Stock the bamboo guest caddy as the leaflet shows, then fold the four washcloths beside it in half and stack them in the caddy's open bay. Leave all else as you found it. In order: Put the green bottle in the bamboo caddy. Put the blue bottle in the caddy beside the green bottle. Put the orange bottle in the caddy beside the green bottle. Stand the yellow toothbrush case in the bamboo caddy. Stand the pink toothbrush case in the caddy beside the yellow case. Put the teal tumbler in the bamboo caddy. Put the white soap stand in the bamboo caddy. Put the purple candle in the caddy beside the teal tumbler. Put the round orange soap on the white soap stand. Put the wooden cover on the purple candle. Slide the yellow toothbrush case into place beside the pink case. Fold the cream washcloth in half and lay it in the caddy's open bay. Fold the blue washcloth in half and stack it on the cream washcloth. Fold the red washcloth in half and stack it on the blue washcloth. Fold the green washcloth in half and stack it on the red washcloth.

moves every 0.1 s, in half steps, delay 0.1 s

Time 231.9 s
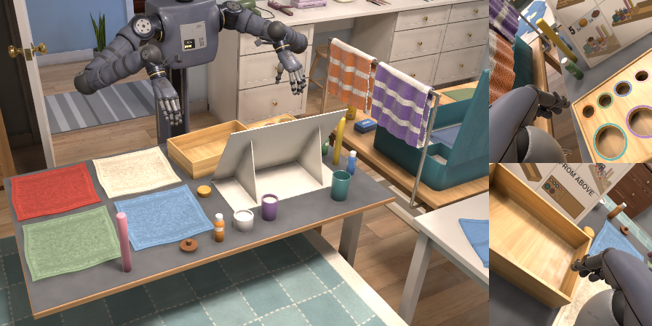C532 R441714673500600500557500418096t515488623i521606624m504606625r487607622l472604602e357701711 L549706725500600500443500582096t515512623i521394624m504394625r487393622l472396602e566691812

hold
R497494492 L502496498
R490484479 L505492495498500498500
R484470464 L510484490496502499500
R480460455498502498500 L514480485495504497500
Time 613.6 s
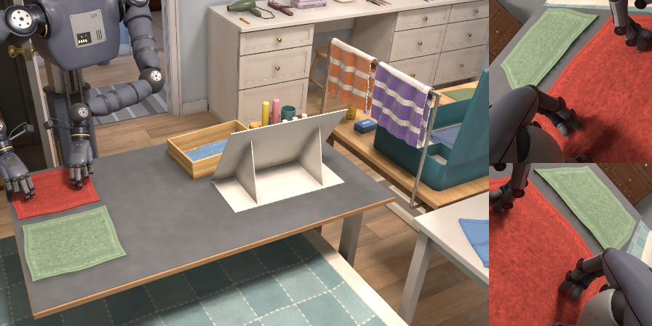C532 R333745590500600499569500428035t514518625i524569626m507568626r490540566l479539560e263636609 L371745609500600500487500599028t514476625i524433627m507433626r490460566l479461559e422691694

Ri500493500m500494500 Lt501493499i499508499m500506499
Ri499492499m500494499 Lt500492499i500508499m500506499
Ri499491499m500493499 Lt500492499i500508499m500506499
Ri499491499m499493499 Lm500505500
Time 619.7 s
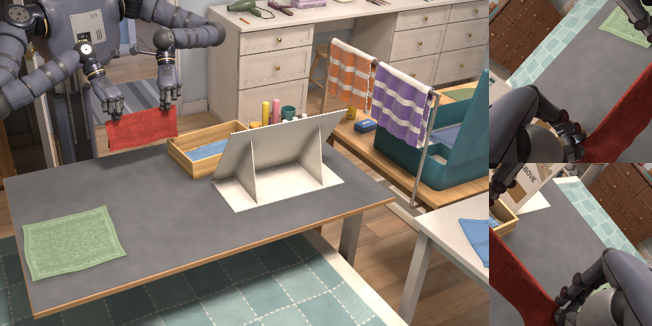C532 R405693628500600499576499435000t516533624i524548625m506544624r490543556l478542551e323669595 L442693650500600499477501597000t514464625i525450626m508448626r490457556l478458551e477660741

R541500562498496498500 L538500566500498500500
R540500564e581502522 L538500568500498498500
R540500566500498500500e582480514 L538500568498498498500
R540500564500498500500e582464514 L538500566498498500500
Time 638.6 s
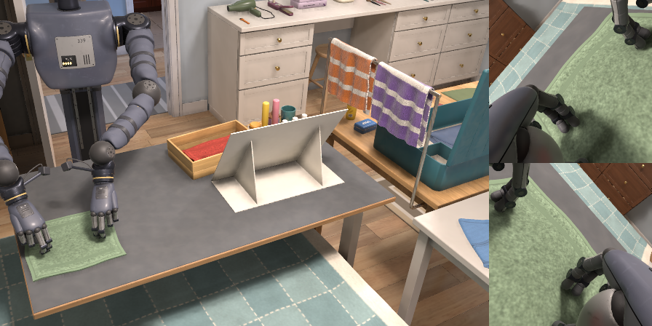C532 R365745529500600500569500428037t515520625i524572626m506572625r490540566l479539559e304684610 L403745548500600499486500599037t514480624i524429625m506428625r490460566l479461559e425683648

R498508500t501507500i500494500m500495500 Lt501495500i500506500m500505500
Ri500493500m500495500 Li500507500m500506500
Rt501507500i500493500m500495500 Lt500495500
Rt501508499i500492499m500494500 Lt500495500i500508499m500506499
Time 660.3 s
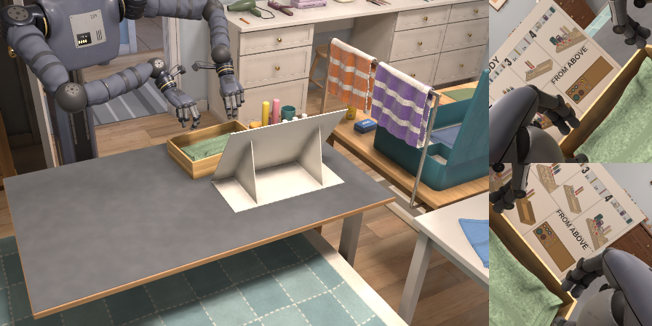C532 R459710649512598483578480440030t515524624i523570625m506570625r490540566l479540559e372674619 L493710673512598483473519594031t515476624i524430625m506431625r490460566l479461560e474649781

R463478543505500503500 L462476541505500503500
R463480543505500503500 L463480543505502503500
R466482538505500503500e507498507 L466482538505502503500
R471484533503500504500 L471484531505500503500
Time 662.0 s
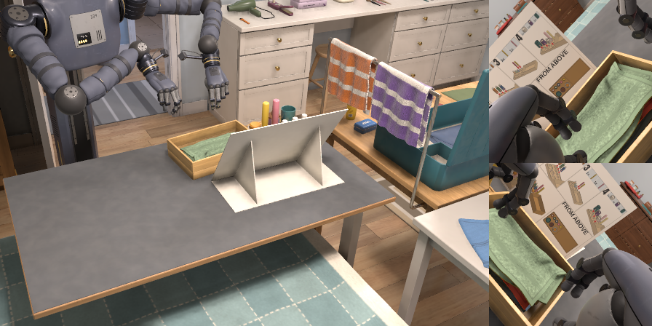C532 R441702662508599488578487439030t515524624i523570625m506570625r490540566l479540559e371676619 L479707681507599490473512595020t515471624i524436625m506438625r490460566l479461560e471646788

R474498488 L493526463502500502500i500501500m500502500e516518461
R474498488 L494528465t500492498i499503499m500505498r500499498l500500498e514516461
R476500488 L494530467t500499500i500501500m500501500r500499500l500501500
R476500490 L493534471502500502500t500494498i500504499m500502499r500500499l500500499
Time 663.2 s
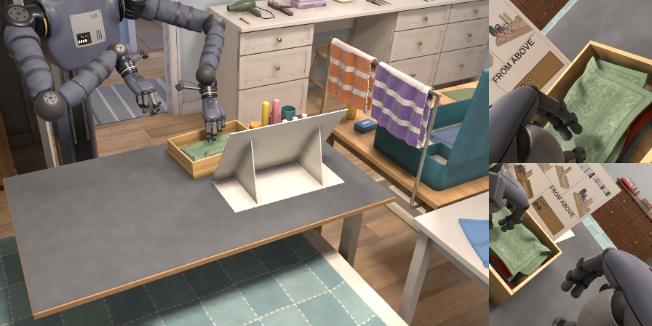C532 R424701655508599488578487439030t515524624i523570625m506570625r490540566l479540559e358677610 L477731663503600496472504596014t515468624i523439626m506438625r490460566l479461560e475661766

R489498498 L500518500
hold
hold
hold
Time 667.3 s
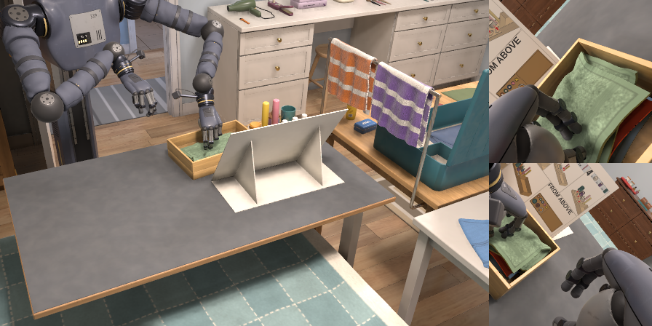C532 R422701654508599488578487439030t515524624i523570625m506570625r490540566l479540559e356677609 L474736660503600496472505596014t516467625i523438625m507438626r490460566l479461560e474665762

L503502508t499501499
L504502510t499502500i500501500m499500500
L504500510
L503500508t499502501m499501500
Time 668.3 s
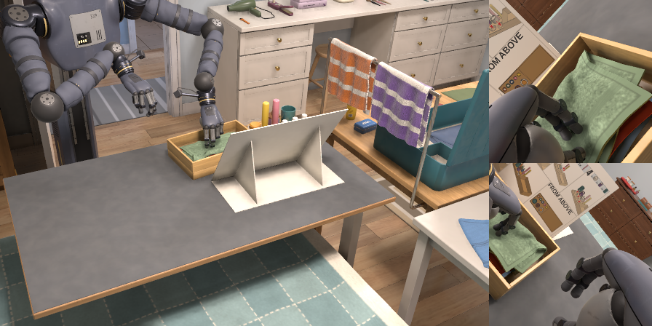C532 R422701654508599488578487439030t515524624i523570625m506570625r490540566l479540559e356677609 L475736663503600496472505596014t515468624i524439626m506438625r490460566l479461560e474664765

R510502496500502500500t500506499i500498500m500497499r500500499 L500492502t500516500i500487500m501487500
R521504492500504500500t500502500m500498500 L500482502t500519500i499483500m501484500
R532508488500506498500t501506499i500498500m500497499 L502472502t500517499i499484499m501484500
R540512483500506498500t501512497i499494499m500494498r500500497l500500497 L503464504t500504499i499492499m500494500e508476509
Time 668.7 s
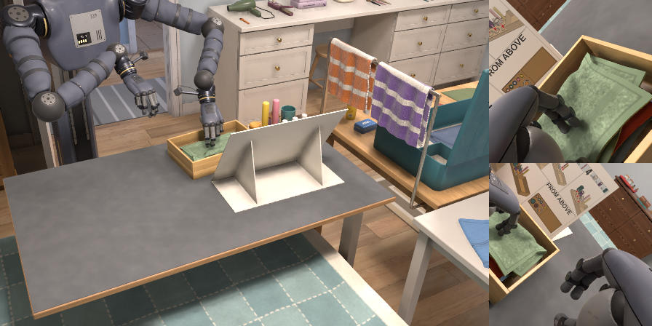C532 R425702653507599488577487438024t515528624i523567625m506567625r490540566l479540559e357677609 L475734664503600496472505596042t515483624i524426626m507426625r490460566l479461560e474663766

R544514482500506498500t500501500i500499500m500499500r500500501l500499500 L506460509t500497500i500501500m500501500
R548514482497506496500t499495501m500502501r500500501e515494505 L509460517498500500500t500494501i501504501m499504501
R547516480497506496500i501503501l500500502e517492507 L510462525
R548516482499506496500t500495501 L511464529498500498500i500502500m500502500
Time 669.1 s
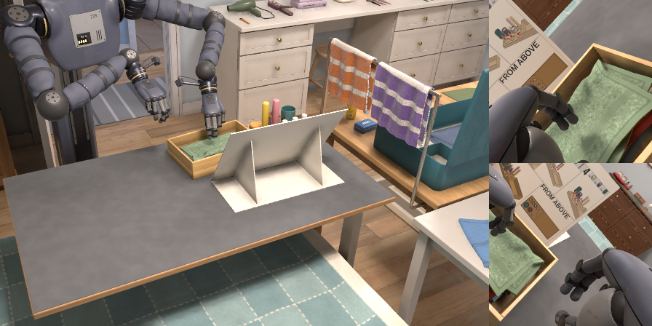C532 R435705648509599486574485434021t515530624i523566625m506566625r490540566l479539559e360677611 L477725666503600495472506596043t515482624i524424626m506424625r490460566l479461560e475658769

R548518482499506496500 L513466530498500498500t500499500m500501500
R547520480497506496500 L513466530498500498500
R548522482497506496500 L513466530498500498500
R546524482497506496500 L513468530
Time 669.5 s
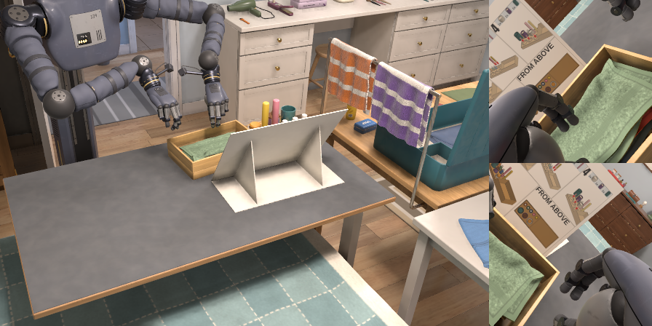C532 R446709644510598485570483431025t515527624i524567625m506567625r490540566l479539560e364677613 L480718673505600493472508596040t515481625i523425625m506425625r490460566l479461560e475653777

R546526482497506496500 L511468531498500498500
R544526482497506496500e521498517 L512470532
R544526484499506496500e522496519 L512470534498500498500
R546524482499506496500e522498521 L512472534498500498500
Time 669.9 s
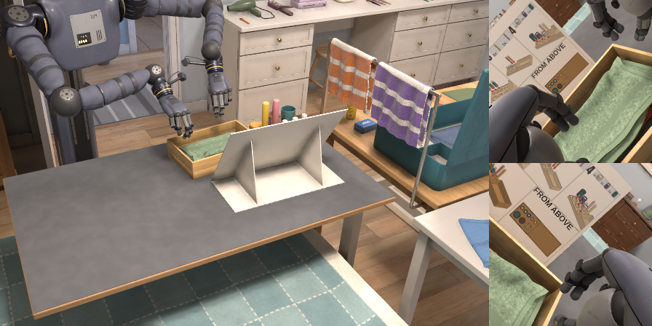C532 R456715640511598483567480428025t515527624i524567625m506567625r490540566l479539560e368677617 L483711680506599492472510596040t515481625i523425625m506425625r490460566l479461560e472648785

R542528485497506496500 L510474537498500498500
R536532486497506496500 L511476539498500498500
R525534490 L508478535498500498500
R515536495500502498500 L507482529
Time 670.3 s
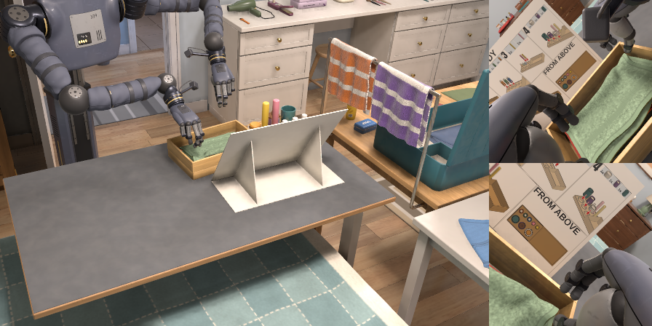C532 R465722636512598481563478425025t515527624i524567625m506567625r490540566l479539560e373677623 L485705688508599490473512595040t515481625i523425625m506425625r490460566l479461560e468642793

R508530499500502498500 L504488524498500500500
R504520497500502498500 L503492516
R502510498 L501496508
hold
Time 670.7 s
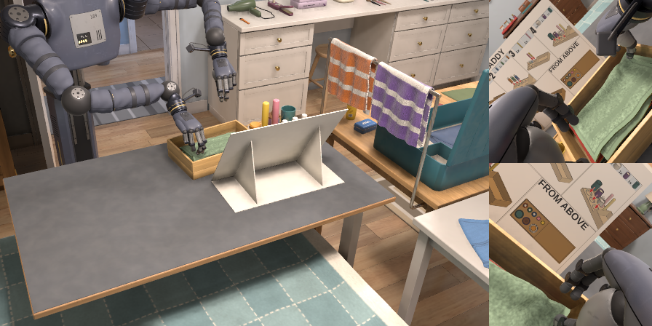C532 R467728636512597481562477425025t515527624i524567625m506567625r490540566l479539560e374680626 L486703693508599488473514595040t515481625i523425625m506425625r490460566l479461560e465639798

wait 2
R500502500
R502506498
R502510498
R502512498
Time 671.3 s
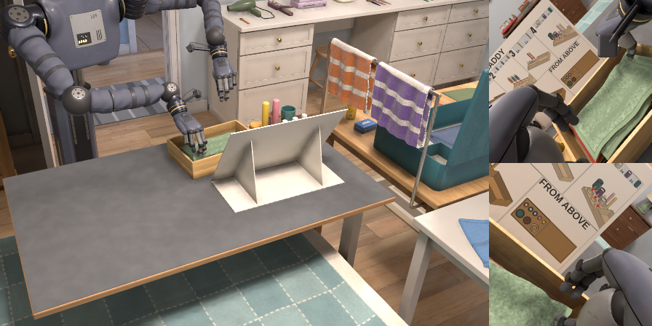C532 R467728636513597481562477425025t515527624i524567625m506567625r490540566l479539560e374680626 L486702693508599488473513595040t515481625i523425625m506425625r490460566l479461560e465639799

R502514498
R502514498
R500514498
R500514500
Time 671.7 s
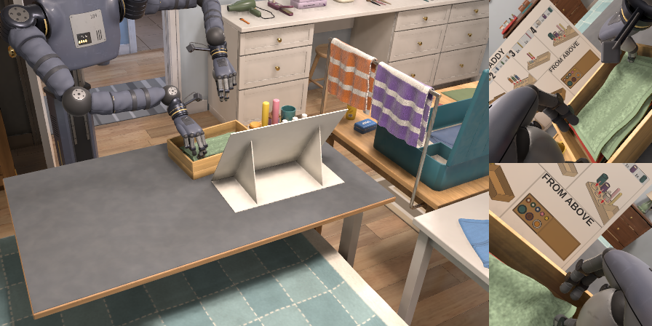C532 R468732635512597481562477424025t515527624i524567625m506567625r490540566l479539560e374681627 L486702693508599488473513595040t515481625i523425625m506425625r490460566l479461560e465639799

R500510500
R498510500
hold
hold
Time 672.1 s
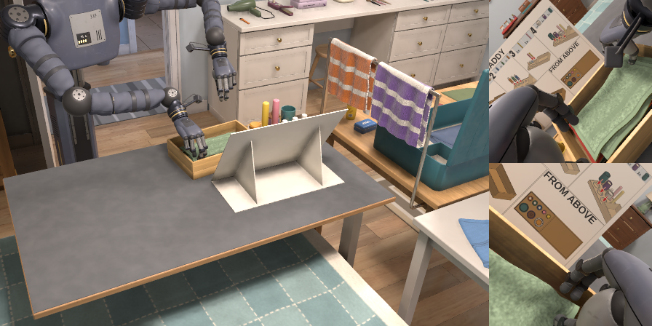C532 R468733635513597481562477425024t515527624i524567625m506566625r490540566l479539560e374682628 L486702693508599488473513595040t515481625i523425625m506425625r490460566l479461560e465639799

Rm501502501
hold
Rm501503502
R500504498500500500500m500504501
R498504500m500504501
R498504502498500498500m500504501e502496498
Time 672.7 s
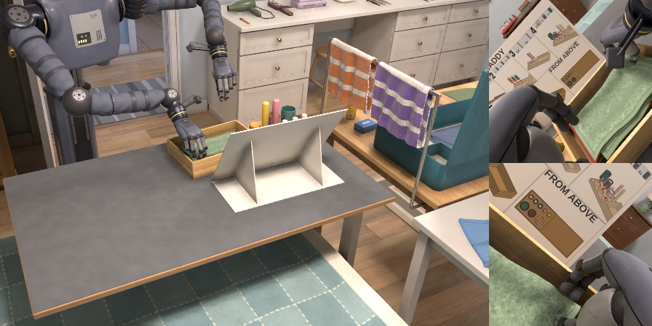C532 R468734635513597480561477425024t515527624i524567625m507565625r490540566l479539560e373682628 L486702693508599488473513595040t515481625i523425625m506425625r490460566l479461560e465639799

R498506500
R498504500498500498500m500503501
R498506500
hold
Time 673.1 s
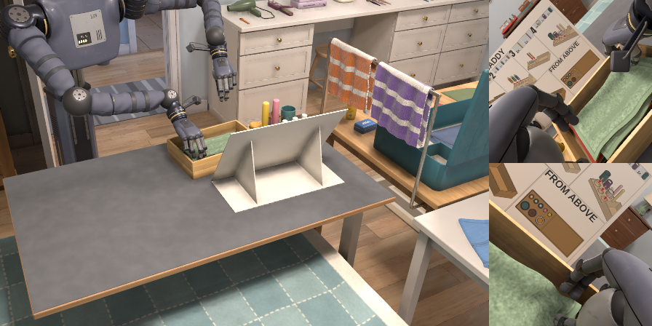C532 R467734636514597479561474425024t515528624i524567625m507568626r490540566l479539560e373682628 L486702693508599488473513595040t515481625i523425625m506425625r490460566l479461560e465639799

hold
R500502500t499498501m500501500
hold
Rt500502501i500495500m500495500
Rt500505500m500494500
Rt500505500i500494500m500494500
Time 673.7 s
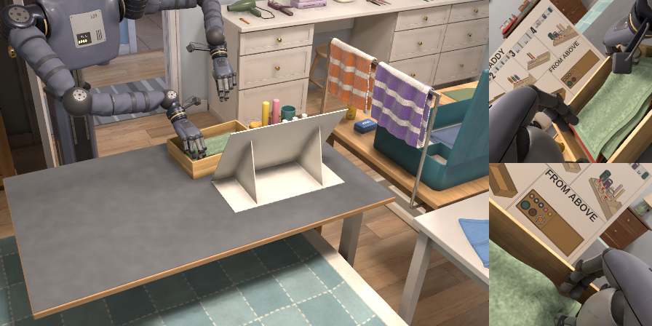C532 R467735636514597478561474425021t515529625i524565626m507566626r490540566l479539560e373682628 L486702693508599488473513595040t515481625i523425625m506425625r490460566l479461560e465639799

Rt500507498i499497499m500496498
Rt502517494i499492497m499492496r500500497l500500498
Rt502523491i498489496m499489495
Rt502516494i499492497m499492497r500500497l501500497
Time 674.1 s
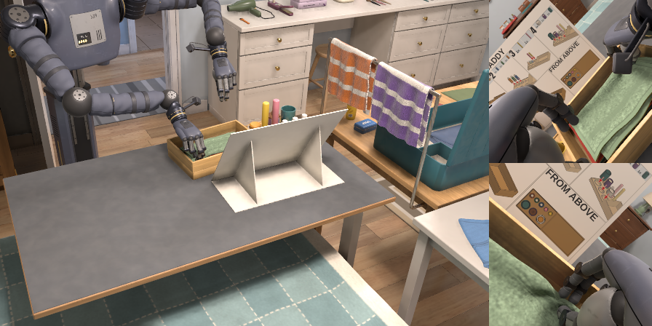C532 R467735636514597479561474425003t516540622i523558624m506559624r490540565l479539559e373682628 L486702693508599488473513595040t515481625i523425625m506425625r490460566l479461560e465639799

Rt501511496i499494498m500495498r500500497
R498500502504500501500t501509497i499495499r500500497l501501497
R496500503507500505500t501507498i500496499m500496499r500500497
R496500503510500508500t500505498i500497499m500497499r500500497l500500498
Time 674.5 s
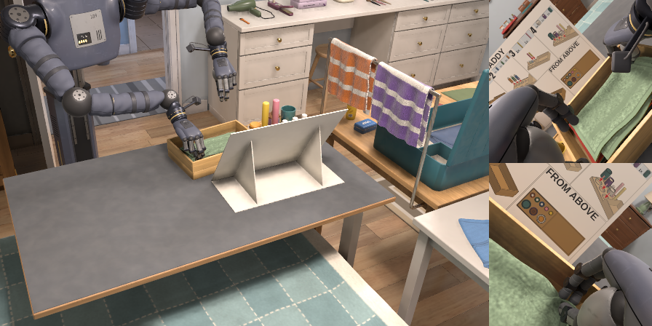C532 R467735636513597481561476425002t516541622i523558624m506558624r490540561l479540555e373682628 L486702693508599488473513595040t515481625i523425625m506425625r490460566l479461560e465639799

R498500502512500508500t500503500i500498500m500498500l500500498
R501502504511500506500t500501500i500499500m500499500r500501497l500500498e505488493
R500502502507500505500t500499500r500501499
Rt500499500i500499500m500499500r499502500l500501500
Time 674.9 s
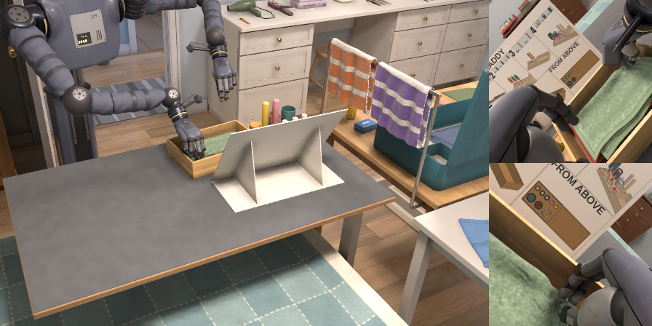C532 R467735637508599488562486423003t516540623i524558625m506559625r490541558l479540553e374681627 L486703693508599488473513595040t515481625i523425625m506425625r490460566l479461560e465639799

Rt499498501r499501502l500500501
R498500500i500501500r500500503l500500502
Rt500498501m500501500r500499503l501499503
Rr500499503
Rt500499500i500499500m500500501l500499502
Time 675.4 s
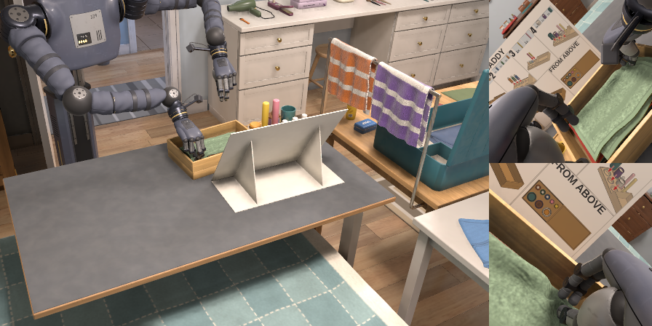C532 R466735637508599488562486423005t516538624i524558625m506559625r490541561l479540555e374680627 L486702693508599488473513595040t515481625i523425625m506425625r490460566l479461560e465639799

Rt500507498i499495499m500496499l500500501
R500502500502500502500t502518493i498490497m499491496r500500499l500500499
R500502498505500503500t503527487i497486494m499487493r500500497l501501498
R500502498t503526487m499487493
R500502498502500502500r500500497l501501498
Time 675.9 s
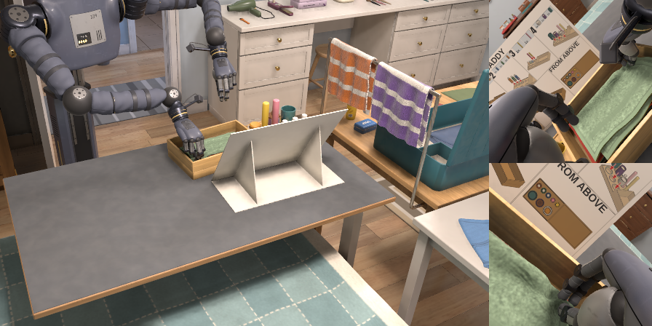C532 R466736637506599490563488423001t515541623i523556625m506557624r490541561l479540556e374680627 L486702693508599488473513595040t515481625i523425625m506425625r490460566l479461560e465639799

R500502500r500501497l500501498
Ri499487495l500500498
Rr500501498l500500498
Rr500501498l500501498
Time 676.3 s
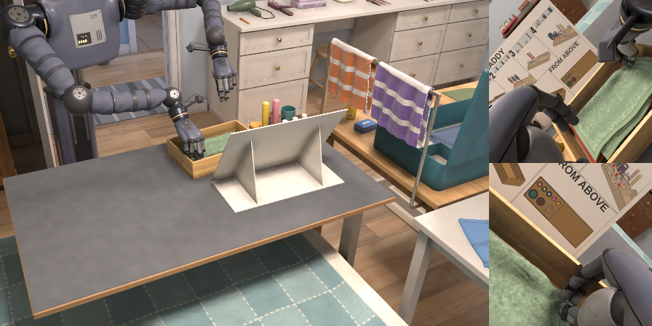C532 R466736637506599491563490423000t515541623i523555624m506558625r490541558l478541553e374680627 L486702693508599488473513595040t515481625i523425625m506425625r490460566l479461560e465639799

Rt503526487m499486493
Rr500501499
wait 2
R500498500
R500496500498500498500
R500490500495500497500
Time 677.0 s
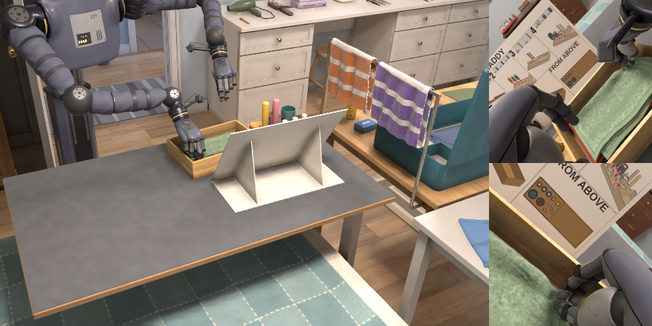C532 R466735637506599491563489423000t516541623i524555625m506558625r490543556l478542551e374680627 L486702693508599488473513595040t515481625i523425625m506425625r490460566l479461560e465639799

R498486498495500495500
R500486498493500495500
R500486498493500497500
R500484498493500497500
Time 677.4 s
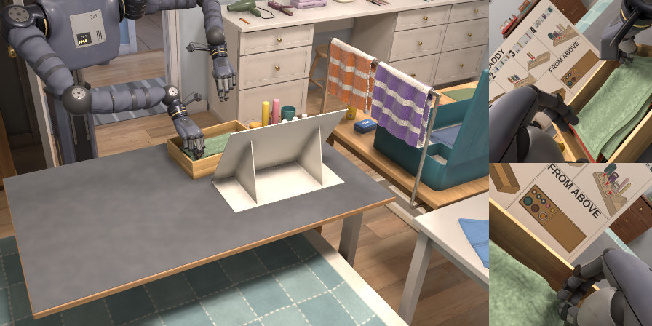C532 R466733637509599486562484423000t516541623i524555625m506558625r490543556l478542551e374680626 L486702693508599488473513595040t515481625i523425625m506425625r490460566l479461560e465639799

R499486496493500495500
R501486496495500495500
R501484494495500495500
R501488494495500497500
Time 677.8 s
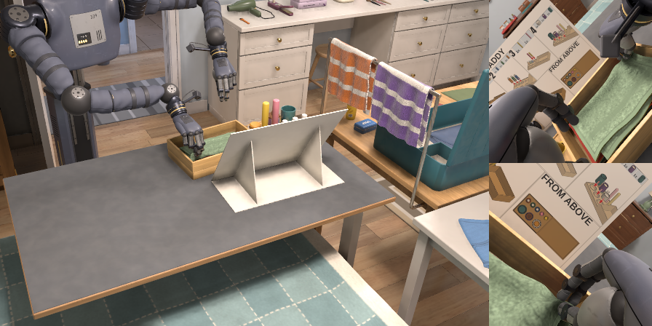C532 R467729636512598482562478424000t516541623i524555625m506558625r490543556l478542551e374679625 L486702693508599488473513595040t515481625i523425625m506425625r490460566l479461560e465639799

R499492496496500499500m499485493
hold
hold
R500498500
R500496498500500498500
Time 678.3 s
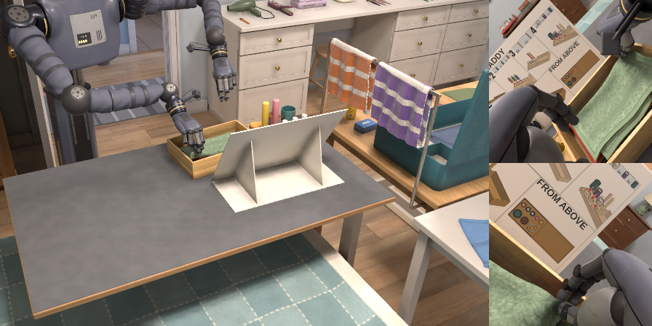C532 R467728635513597480562476425000t516541623i524555625m506558625r490543556l478542551e374679625 L486703693508599488473513595040t515481625i523425625m506425625r490460566l479461560e465639799

R501494496498500498500
R501494496498500498500
R499492496498500498500
R499492496498500498500e501490494
